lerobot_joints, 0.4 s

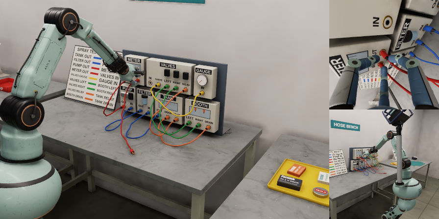R joints 5 20 104 120 20 78, 667 15 247, 82 22 -53, -57 35 -74, 25, tips 0 -20 146, 18 10 147, -18 11 147. Torso joints 256. Base. Camera -787 -1092 748, 79 50 -35, 53 -85 1
{"j1.pos": 4.8, "j2.pos": 20.3, "j3.pos": 104.2, "j4.pos": 120.1, "j5.pos": 19.6, "j6.pos": 77.7, "grip.pos": 18, "thumb_x.pos": 0.0, "thumb_y.pos": -20.1, "thumb_z.pos": 146.4, "index_x.pos": 17.6, "index_y.pos": 10.2, "index_z.pos": 146.8, "middle_x.pos": -18.0, "middle_y.pos": 10.5, "middle_z.pos": 146.7, "t1.pos": 256.2, "forward.pos": 0.0, "left.pos": 0.0, "turn_left.pos": 0.0}

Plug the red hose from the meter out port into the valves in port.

{"j1.pos": -0.3, "j2.pos": 9.1, "j3.pos": 112.5, "j4.pos": 125.0, "j5.pos": 0.7, "j6.pos": 89.9, "grip.pos": 18, "thumb_x.pos": 0.0, "thumb_y.pos": -20.3, "thumb_z.pos": 146.4, "index_x.pos": 18.0, "index_y.pos": 10.2, "index_z.pos": 146.9, "middle_x.pos": -18.2, "middle_y.pos": 10.2, "middle_z.pos": 146.1, "t1.pos": 256.2, "forward.pos": 0.2, "left.pos": 0.0, "turn_left.pos": 0.0}
